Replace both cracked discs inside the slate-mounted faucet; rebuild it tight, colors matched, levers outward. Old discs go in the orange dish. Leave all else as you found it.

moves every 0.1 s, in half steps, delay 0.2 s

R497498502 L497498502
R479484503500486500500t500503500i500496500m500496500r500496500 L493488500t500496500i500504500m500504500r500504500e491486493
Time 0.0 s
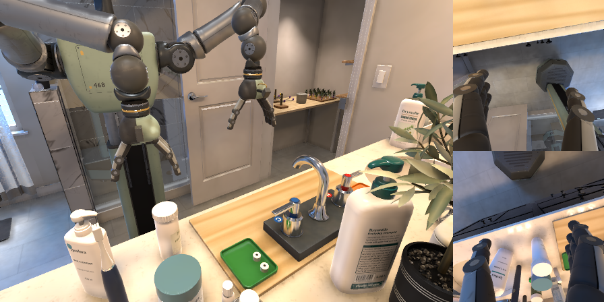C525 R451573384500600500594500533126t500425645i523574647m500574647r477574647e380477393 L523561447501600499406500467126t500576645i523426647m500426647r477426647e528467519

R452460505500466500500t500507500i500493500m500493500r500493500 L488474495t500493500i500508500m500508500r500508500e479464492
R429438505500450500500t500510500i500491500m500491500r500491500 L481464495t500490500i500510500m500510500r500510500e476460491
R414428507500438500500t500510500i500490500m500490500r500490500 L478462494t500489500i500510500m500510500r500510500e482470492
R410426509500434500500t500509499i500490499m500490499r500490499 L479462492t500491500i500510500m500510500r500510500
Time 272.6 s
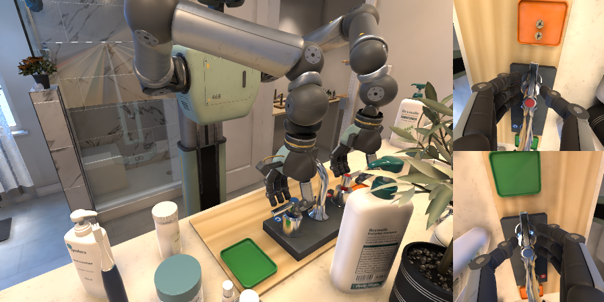C525 R537584365496600507448492585032t500474645i523523647m500523647r477523647e470486375 L589583397496600507553508416033t500528644i523477646m500477647r477477646e605486462

hold
L496496502
hold
L499498502
R499498502
R499478502t500497500i500504500m500504500r500504500 L499480502t500504501i500495500m500496500r500496500
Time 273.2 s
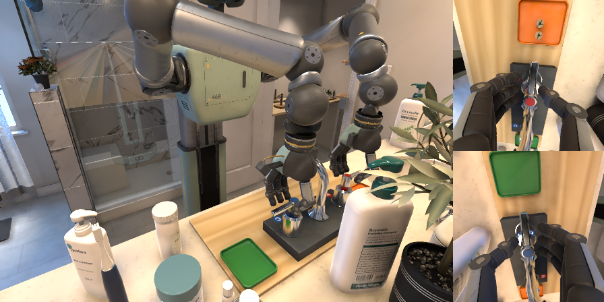C525 R537584365496600507448492585032t500474645i523524647m500524647r477523647e470486375 L588583397496600506553508416031t500525644i523477646m500477647r477477646e605486462

R499442502t500493500i500507500m500507500r500508500 L498442503t500508501i500492500m500492500r500492500
R498410503t500490500i500510500m500510500r500510500 L498410503t500511500i500489500m500489500r500489500
R497390505t500489500i500511500m500511500r500511500e499434539 L498392503t500512500i500489500m500489500r500488500e461434513
R494384506t500488500i500512500m500512500r500511500e502426549 L497386505t500512500i500489500m500489500r500488500e451426514
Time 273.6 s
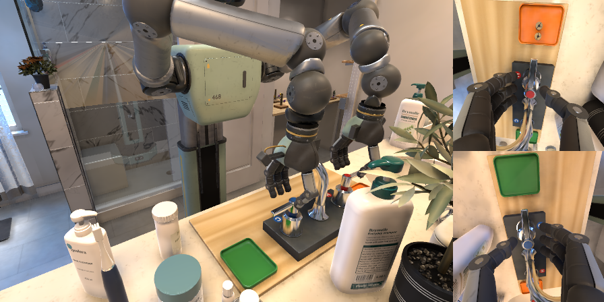C525 R537573365496600507448492585043t500469645i523530647m500530647r477530647e469481377 L589572397496600506553508416044t500531645i523470647m500470647r477470647e603480465

R491386506t500489500i500510500m500510500r500510500e502428553 L497384508t500510500i500491500m500491500r500491500e447430516
R480400516498500499500t500493500e488434552 L495398523i500494500e456436529
R465418530t500496500 L490420546499500497500
R441444548497498498500 L483444572498498496500m500498500
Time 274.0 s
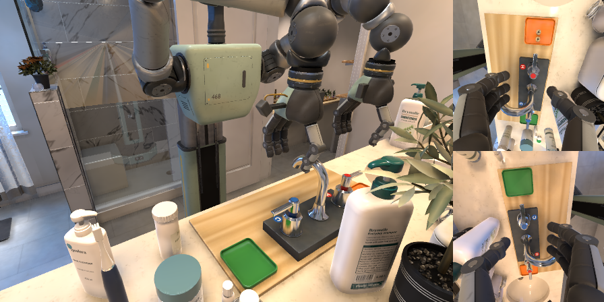C525 R535549367496600506448493585067t500457645i523542647m500542647r477542647e466464389 L588548399496600506553508416066t500543645i523459647m500459647r477458647e594464471

R421470564495498497500 L476470596495500497500r500499500
R412488572495498497500 L473488609495500497500
R410496573495498497500e402498501 L471496612495500497500e541498595
R422500562496498500500e420500506 L476498596497500498500e529502580
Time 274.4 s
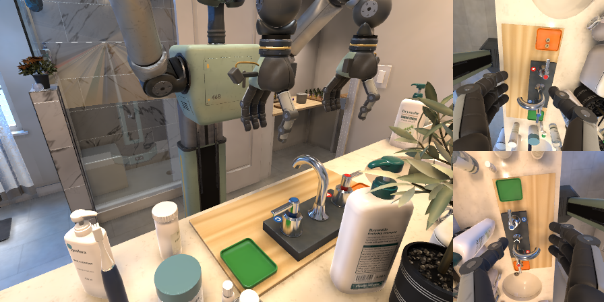C525 R520541379499600502447497585069t500456645i523543647m500543647r477543647e446460390 L583540418498600503554503416069t500544645i523458647m500457647r477457646e600459490

R441500548498498499500e442504506 L482498574498500499500e520506558
R465500530500500500500 L490500546e512504534
R486500510 L496500517500500500500
hold
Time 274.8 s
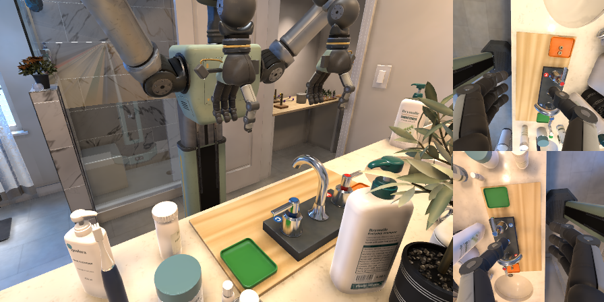C525 R507541390500600500446500584069t500456645i523543647m500543647r477543647e431460391 L579540435500600500554500416069t500544645i523458647m500457647r477457646e605460505

R500500500 L500500500
L498500503
hold
R497498505
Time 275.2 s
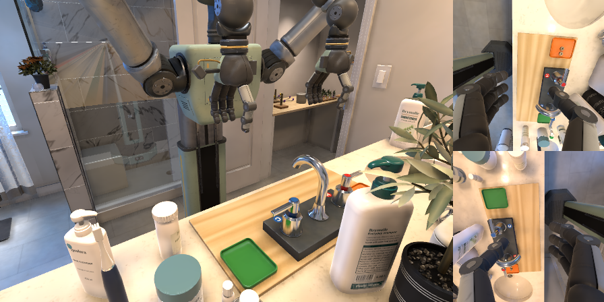C525 R507542389500600500446500584069t500456645i523543647m500543647r477543647e431460391 L580540435500600500554500416069t500544645i523458647m500457647r477457646e606460505

R497498505 L497498505
hold
hold
hold
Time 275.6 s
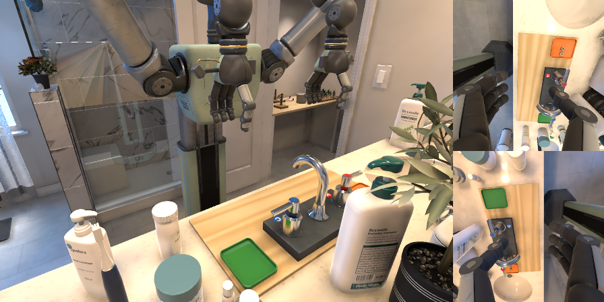C525 R506541390500600500446500584069t500456645i523543647m500543647r477543647e431460391 L579540435500600500554500416069t500544645i523458647m500457647r477457646e606460505

hold
hold
hold
hold
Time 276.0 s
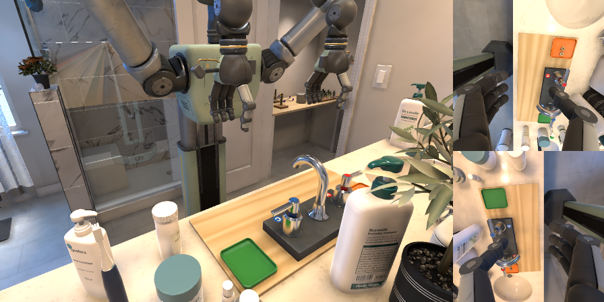C525 R506541390500600500446500584069t500456645i523543647m500543647r477543647e431460391 L579540435500600500554500416069t500544645i523458647m500457647r477457646e606460505

hold
hold
hold
hold
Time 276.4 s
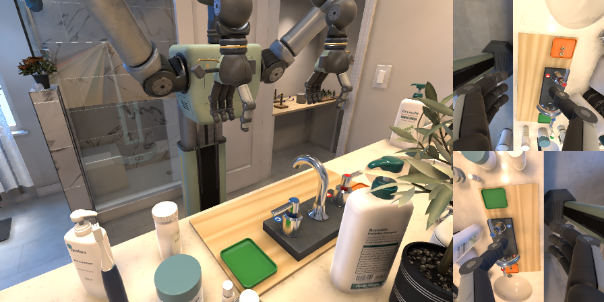C525 R506541390500600500446500584069t500456645i523543647m500543647r477543647e431460391 L579540435500600500554500416069t500544645i523458647m500457647r477457646e606460505

done
